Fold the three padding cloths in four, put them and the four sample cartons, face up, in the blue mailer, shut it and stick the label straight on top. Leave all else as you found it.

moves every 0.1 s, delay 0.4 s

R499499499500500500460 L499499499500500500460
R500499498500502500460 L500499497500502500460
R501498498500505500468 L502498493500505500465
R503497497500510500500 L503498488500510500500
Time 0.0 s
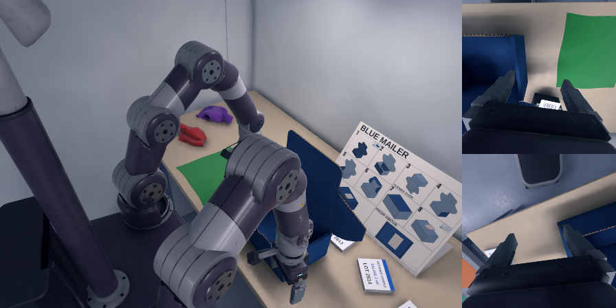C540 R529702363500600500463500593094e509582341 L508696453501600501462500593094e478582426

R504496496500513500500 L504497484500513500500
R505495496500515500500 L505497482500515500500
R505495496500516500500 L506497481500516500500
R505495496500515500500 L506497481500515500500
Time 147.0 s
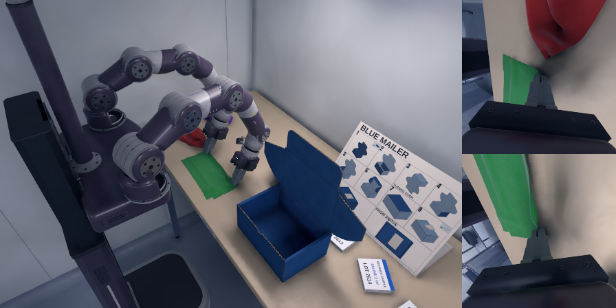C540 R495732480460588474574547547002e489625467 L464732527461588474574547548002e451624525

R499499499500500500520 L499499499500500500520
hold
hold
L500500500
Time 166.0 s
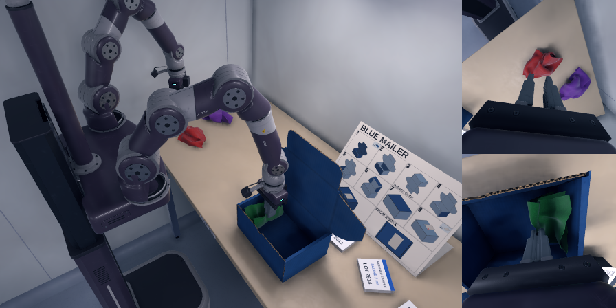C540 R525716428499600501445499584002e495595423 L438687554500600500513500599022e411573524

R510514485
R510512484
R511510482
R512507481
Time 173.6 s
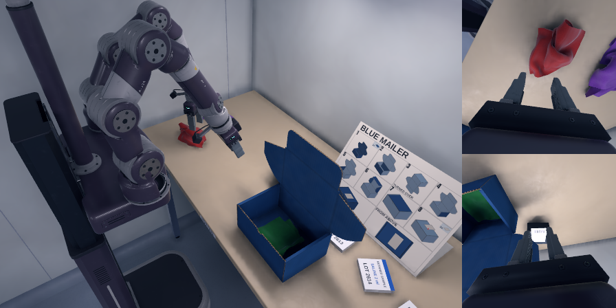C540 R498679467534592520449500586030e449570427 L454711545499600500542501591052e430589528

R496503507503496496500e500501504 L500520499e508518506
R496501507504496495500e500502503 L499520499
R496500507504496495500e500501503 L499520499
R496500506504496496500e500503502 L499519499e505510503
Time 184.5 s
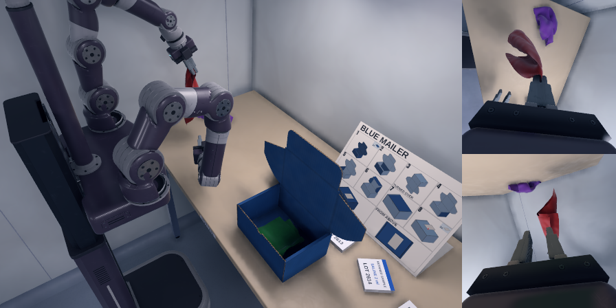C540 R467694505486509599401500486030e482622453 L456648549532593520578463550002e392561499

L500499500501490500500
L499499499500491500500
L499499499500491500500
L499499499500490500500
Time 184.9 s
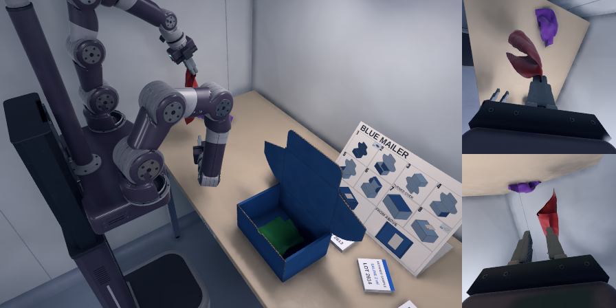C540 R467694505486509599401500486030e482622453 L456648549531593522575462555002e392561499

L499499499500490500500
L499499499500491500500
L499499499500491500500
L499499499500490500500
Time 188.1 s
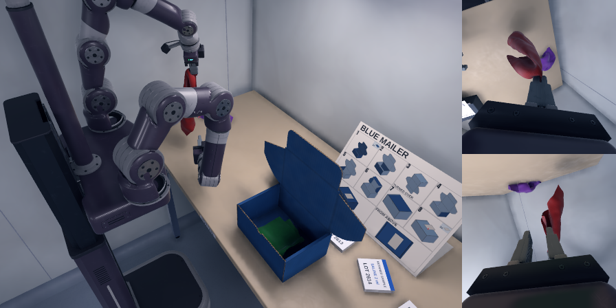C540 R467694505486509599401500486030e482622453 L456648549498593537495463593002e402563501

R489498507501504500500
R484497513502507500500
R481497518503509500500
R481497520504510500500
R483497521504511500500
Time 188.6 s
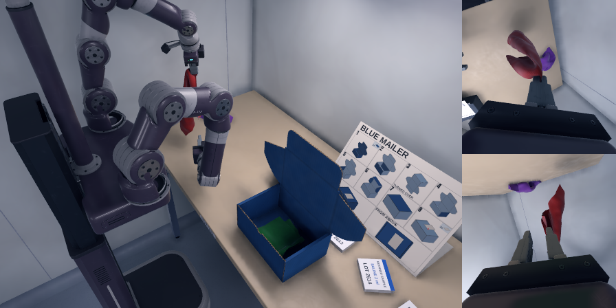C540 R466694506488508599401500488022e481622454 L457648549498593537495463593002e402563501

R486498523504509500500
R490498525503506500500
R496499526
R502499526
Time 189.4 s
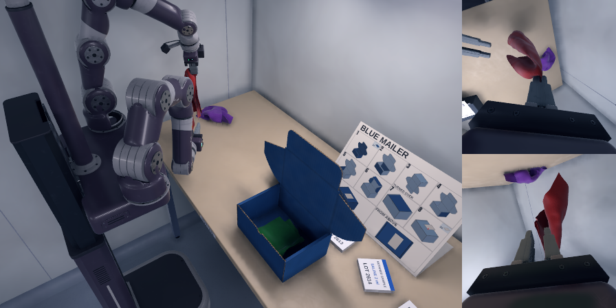C540 R455693525509500600400500509022e452625474 L456648549498593537495463593002e402563501

hold
hold
hold
hold
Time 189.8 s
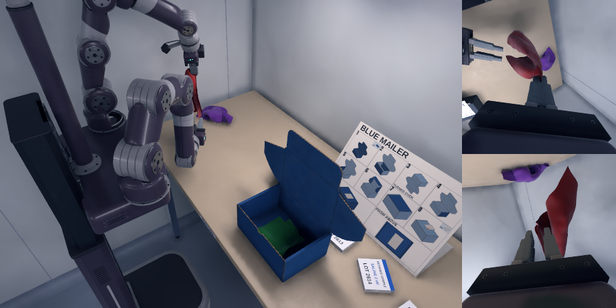C540 R457693532509500600400500509022e452625475 L456648549498593537495463593002e402563501

R500499502
R500499505
R500500508
R500500511
R500499512
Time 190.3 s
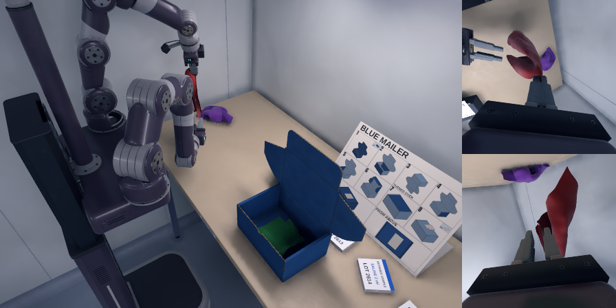C540 R457693532509500600400500509022e452625475 L456648549498593537495463593002e402563501

R501499511
R501499509
R500499506
hold
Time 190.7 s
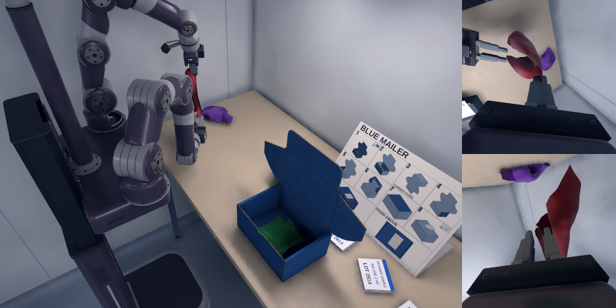C540 R458693537509500600400500509022e452625476 L456648549498593537495463593002e402563501

hold
R500499499
R500499499500500499500
hold
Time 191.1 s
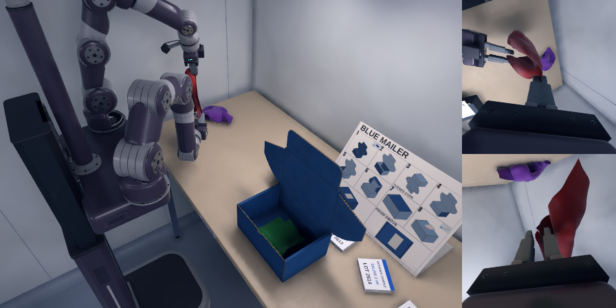C540 R458693541509500600400500509022e451625477 L456648549498593537495463593002e402563501

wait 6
R500499498500500500478
hold
hold
hold
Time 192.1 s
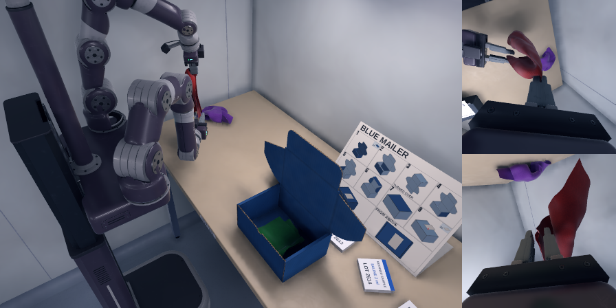C540 R458693541509500600400501509022e451625477 L456648549498593537495463593002e402563501

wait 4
R501497497497501501500
R503494495493503501500
R506490493488505501500 L498499498500500499500
R507486491485506502500 L497499498500501498500
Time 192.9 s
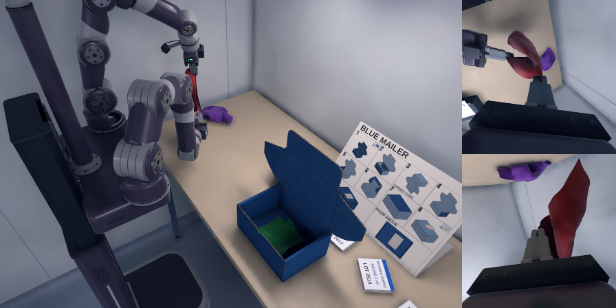C540 R458693541509500600400500509002e451625477 L456648549498593537495463593002e402563501

R508484490484507502500 L496499498
R509482489484507502500 L496499498499500499500
R509481489484507502500 L497499499499500499500
R510480489484506502500 L496500499499500498500
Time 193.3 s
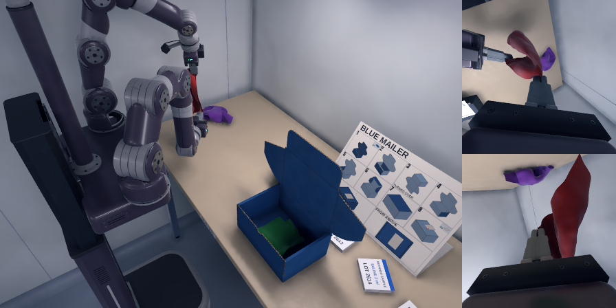C540 R460691540513511599401500513002e450617475 L456648549499593537495463593002e402563501

R510477489483505503500 L495500499498501498500
R510474488483504504500 L494500500498501498500
R510472488483503505500 L493501500498501498500
R511472489483503505500 L493502499497501497500
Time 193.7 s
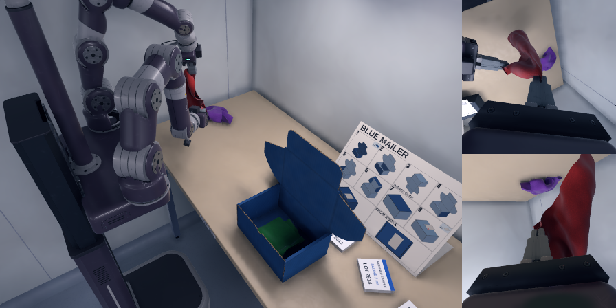C540 R464683535522534592403500523002e447597467 L455648549501593536495464593002e400562501

R511473489483503505500 L493502497497502498500
R510474491483503504500 L493503496497503498500
R509476493485502504500e500481490 L493504495497503499500e496499498
R506480494487502505500e502482498 L493505495498503499500e498500500
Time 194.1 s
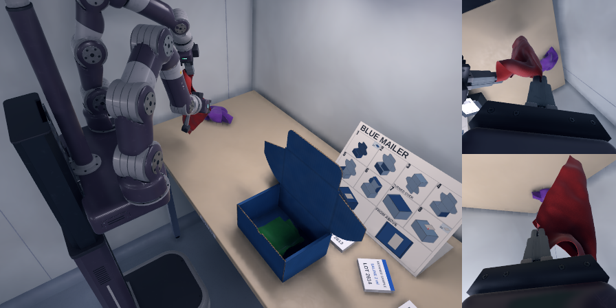C540 R468673530523557579404500528002e446579453 L452649549505594533496467594002e397562500

R507483494488502504500e502490498 L494505496498504499500
R508484494487501503500e502496498 L494505495497504499500
R507484494487499502500 L494505494497504499500
R504486495490494498500 L495505495498503499500
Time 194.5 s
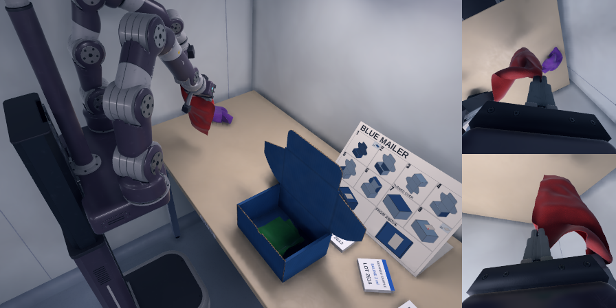C540 R472662526521576562405500532002e445569444 L449651548509596528498472596002e395561500

R503488496495488494500 L496504495499502499500
R503489497497485493500 L496504495500502499500
R503489497497485493500 L496504496500502500500
R502490497497485492500 L497503496499502500500
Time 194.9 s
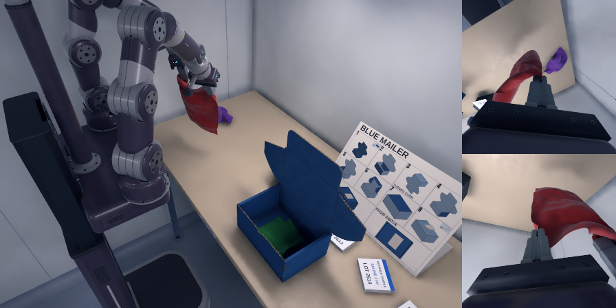C540 R475655523517587546405501532002e445566443 L447653547512596524504476597002e393561499

R502490497497485492500 L497503496499502499500
R502491497497485493500 L497504496500502499500
R502491497497485493500 L498503496500502500500
R502492497497485492500 L498503495500502500500
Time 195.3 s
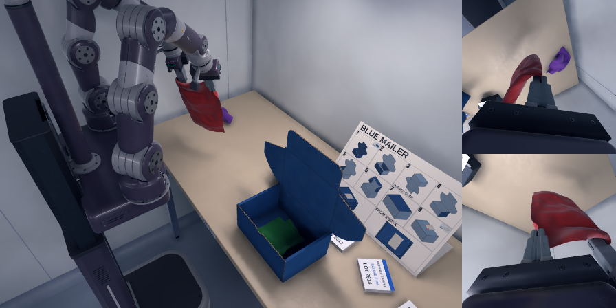C540 R476651522516589543402510514002e445565441 L446655546513596523507476597002e392561499

R501492497497485492500 L498503495500502499500
R501492497497484493500 L498502495499502499500
R501493498497484493500 L498502495499502500500
R501494498497485493500 L499503496500502500500
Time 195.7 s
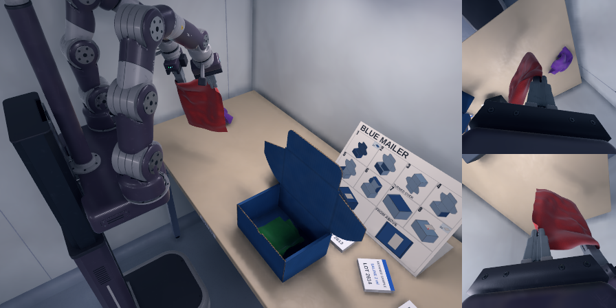C540 R477646521516589542403523488002e445564439 L444658544515597521510477597002e392561499

R501494498497485493500 L500503496500502500500
R501495498497485493500 L500502495499502499500
R501496498498485493500 L500501495499502499500
R501496498498485492500 L500501496500502500500
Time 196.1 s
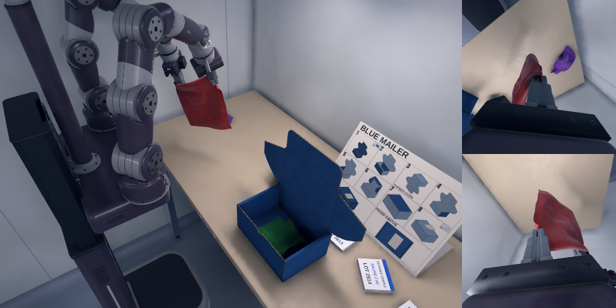C540 R478643520516589542413532464002e445564438 L444659542516597520513478597002e391561498

R500496497497485492500 L500501495500502500500
R500497498497485493500 L500501495500502499500
R500498499497486493500 L501501495500502499500
R500498499498488494500 L501500496
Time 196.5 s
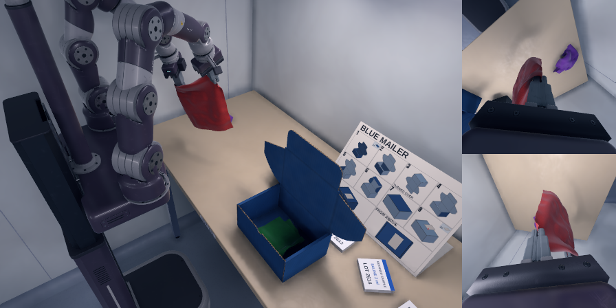C540 R478642520516590541428539443002e445564437 L444660541518597519515478596002e391561498

R500498498499492496500 L501499497500501500500
R500499498499496498500
hold
hold
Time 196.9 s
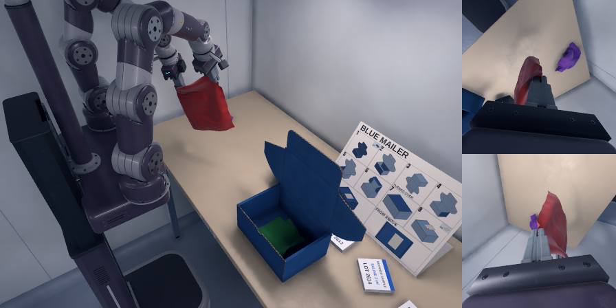C540 R479641520517590540447543427002e444564437 L444661539519596518518478596002e391561498

hold
hold
hold
hold
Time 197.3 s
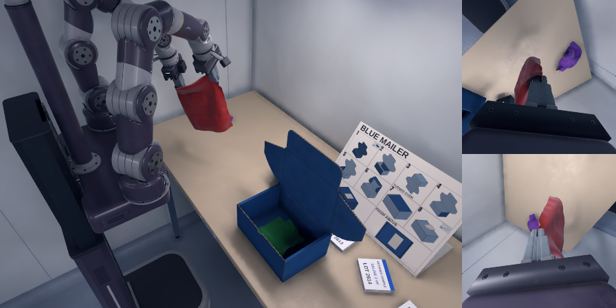C540 R479640520517590540455543422002e444563437 L445661539519596518519478596002e391561498

hold
hold
hold
hold
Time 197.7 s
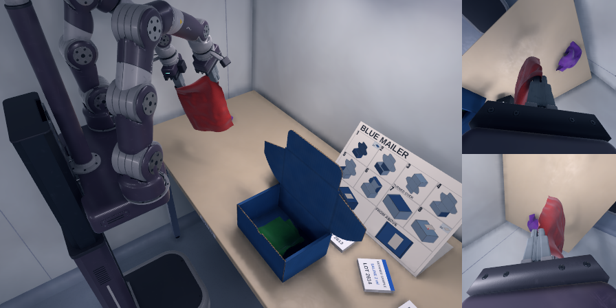C540 R479640520517590540455543422002e444563437 L445661539519596518519478596002e391561498

hold
hold
hold
hold
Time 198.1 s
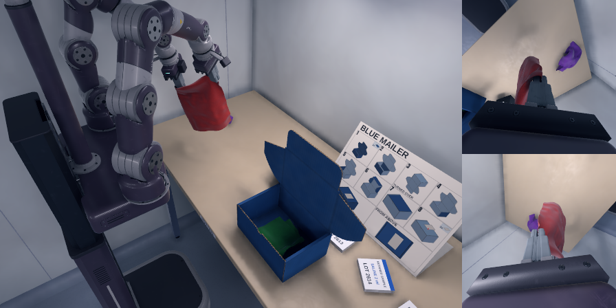C540 R479640520517590540455543422002e444563437 L445661539519596518519478596002e391561498

hold
hold
hold
hold
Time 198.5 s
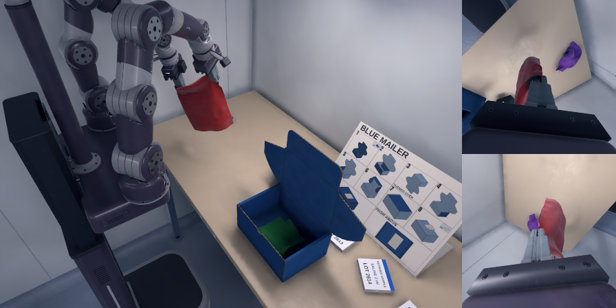C540 R479640520517590540455543422002e444563437 L445661539519596518519478596002e391561498

hold
hold
hold
hold
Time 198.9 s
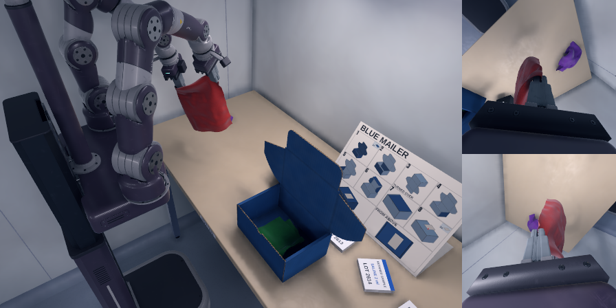C540 R479640520517590540455543422002e444563437 L445661539519596518519478596002e391561498

hold
hold
hold
L499500499500500500538
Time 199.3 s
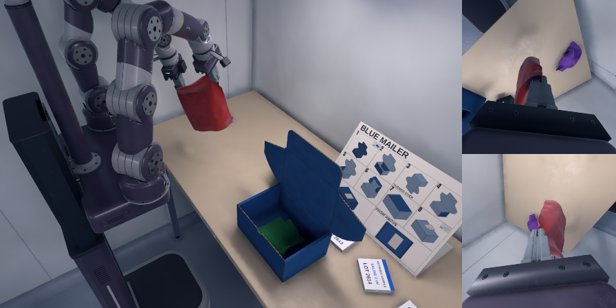C540 R479640520517590540455543422002e444563437 L445661539519596518519478596002e391561498

hold
L500499499
hold
hold
hold
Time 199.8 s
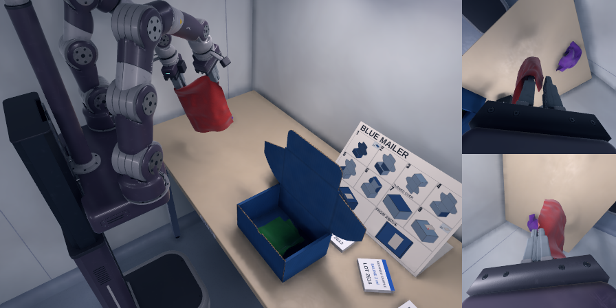C540 R479640520517590540455543422002e444563437 L445661539519597518519478596036e391561498

hold
hold
Re500506498 L495498503501497498500e493505495
L491496507501494496500
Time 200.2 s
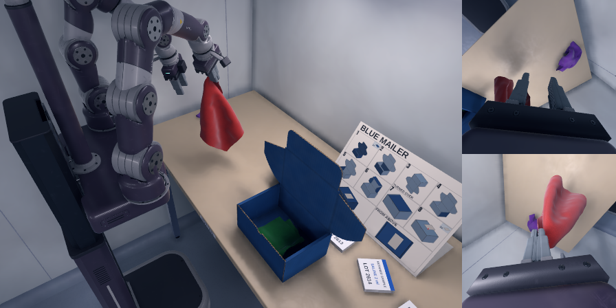C540 R479640520517590540455543422002e444563437 L445661539519597518519478596040e391561498

L486493512502490495500
L483492516503487493500
L482492517503486492500
L482492517503486493500
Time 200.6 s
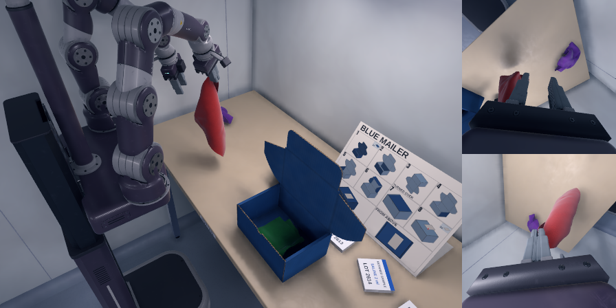C540 R479641520517590540455543422002e444564437 L444661540521596519515477596040e390562497

L485493514502488495500
L489496509502491496500
L494497505
hold
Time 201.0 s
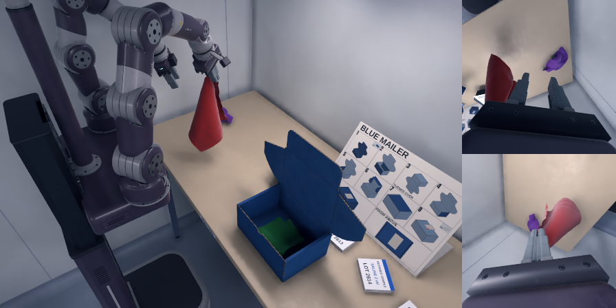C540 R478640520517590540455543422002e444565437 L437657547527593527494474596040e384562493

hold
hold
hold
hold
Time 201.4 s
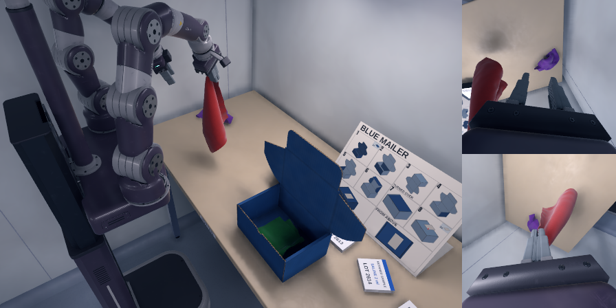C540 R479640520517590540455543422002e444565437 L433656551529591531483473595040e382562491

L500500498
hold
hold
hold
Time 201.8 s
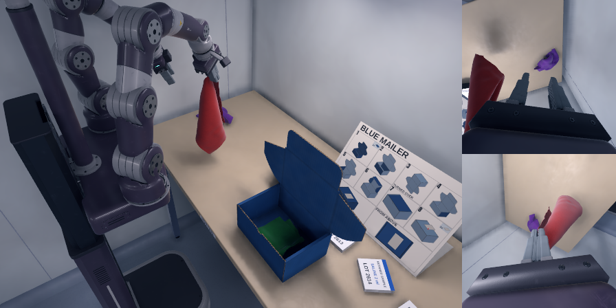C540 R479640520517590540455543422002e444565437 L433656551528591531483473595040e382562491

hold
L501500502501500500500
L504502510503500500500
L509505519506501501500
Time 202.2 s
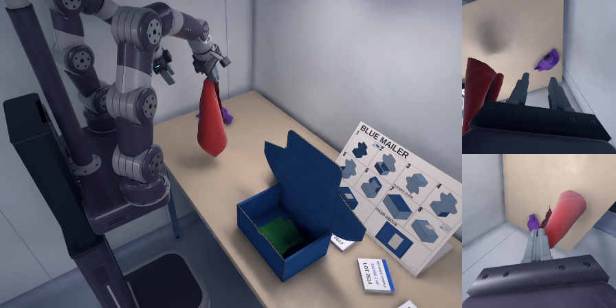C540 R479640520517590540455543422002e444565437 L433656551528591531483473595040e382562491

L515508528509503500500
L524511533510506498500
L533516534511509497500
L544522530510512494500
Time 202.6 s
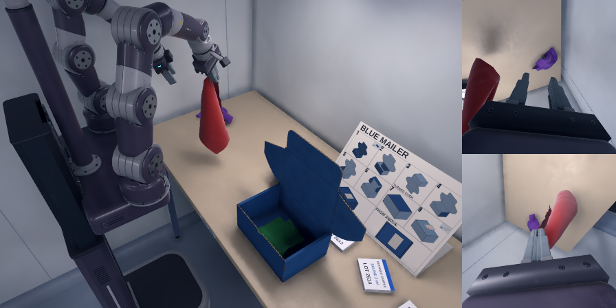C540 R478640520517590540455544422002e444565437 L434657553528590533483471594040e383562492

L555529518507517489500e536522542
Re500500500 L560537503501521486500e536530542
L556544486494524484500e533537544
Re500499500 L540546479489525482500e523544546
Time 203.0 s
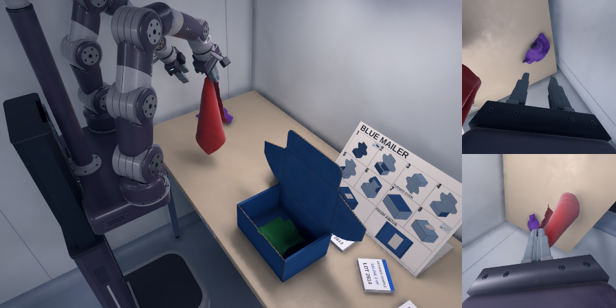C540 R479640520517590540455544422002e444565437 L447664569535583543492457590040e394565505

L514542481486524480500e507548551
Re500500500 L487533485483521478500e488550553
Re500499501 L468524485481518477500e473551550
Re501498501 L457515478480516477500e465550543
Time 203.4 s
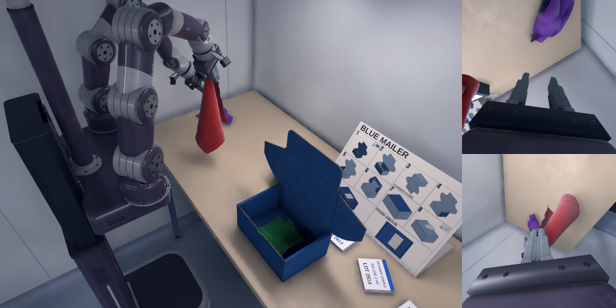C540 R479640520517590540455544422002e444565437 L472682568562574525512459591040e411578524

Re501499501 L453507471479514478500e462547533
Re502500501 L454500469479512480500e462543524
Re500500500 L458495470481510482500e466537516
L464493474484508485500e472529511
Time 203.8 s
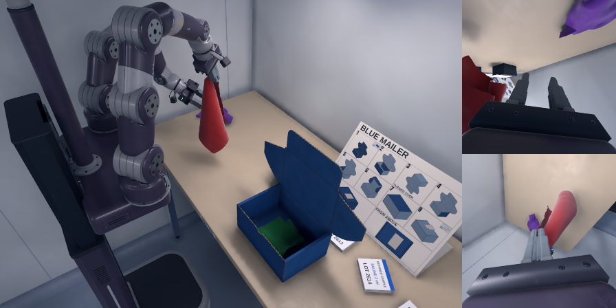C540 R479640520517590540455543422002e444565436 L465696562584553485531477592040e408599545

Re500502500 L473493480488505489500e480522506
L484494488492503493500e488513503
L493496494e496506502
Le500503501
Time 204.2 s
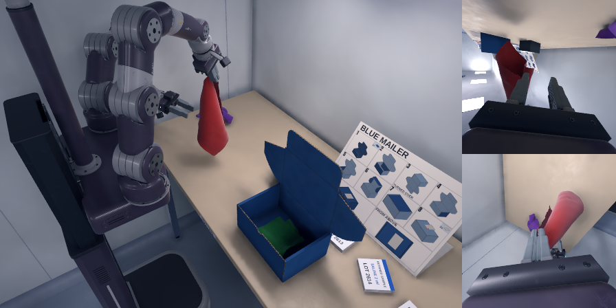C540 R479640520517590540455543422002e444564437 L445696550589520460542495591040e392616556

L500499498500501500500
hold
hold
hold
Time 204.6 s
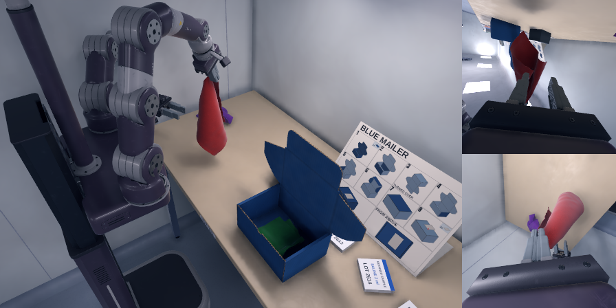C540 R479640520517590540455543422002e444565436 L439694546589509455545500589040e386622558

hold
hold
hold
hold
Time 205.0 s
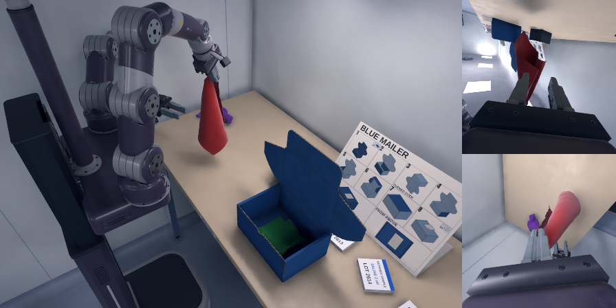C540 R479641520517590540455543422002e444565437 L439694546589509455546500589040e386622558

hold
hold
hold
hold
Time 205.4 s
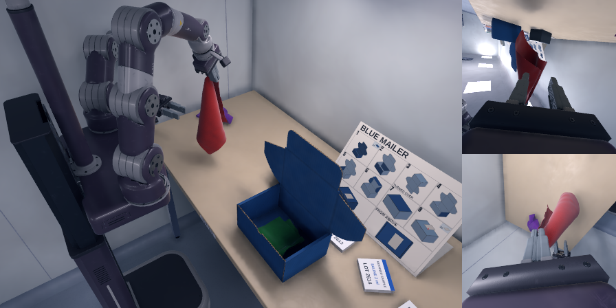C540 R479640520517590540455543422002e444565437 L439694546589509455546500589040e386622558

hold
hold
hold
hold
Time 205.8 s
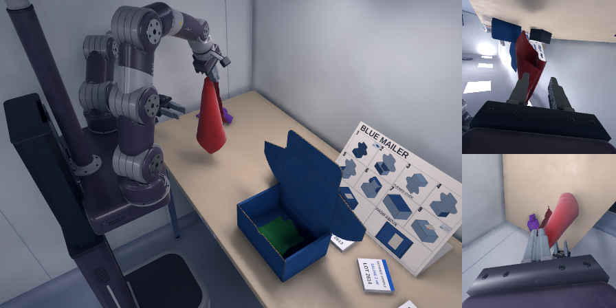C540 R479640520517590540455543422002e444565437 L439694546589509455546500589040e386622558

hold
hold
hold
hold
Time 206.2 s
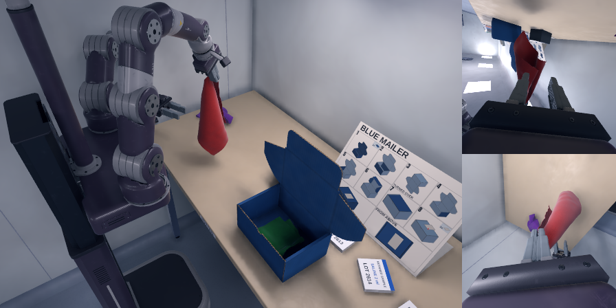C540 R479640520517590540455543422002e444565437 L439694546589509455546500589040e386622558

hold
hold
hold
hold
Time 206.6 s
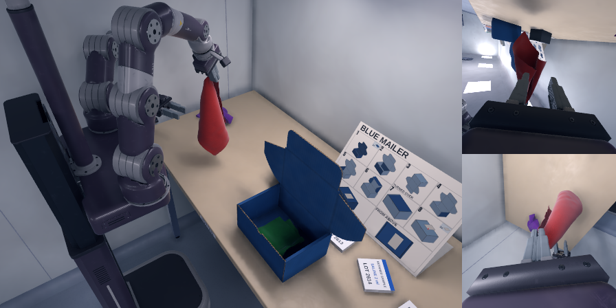C540 R479640520517590540455543422002e444565437 L439694546589509455546500589040e386622558

hold
hold
hold
hold
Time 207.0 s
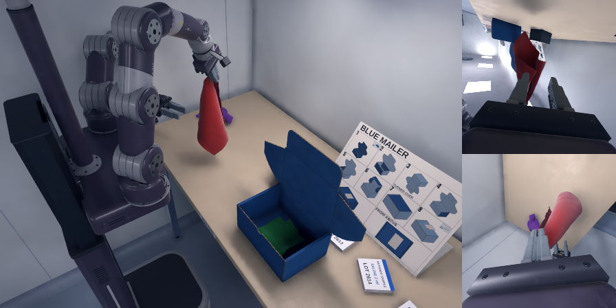C540 R479640520517590540455543422002e444565437 L439694546589509455546500589040e386622558

hold
hold
hold
hold
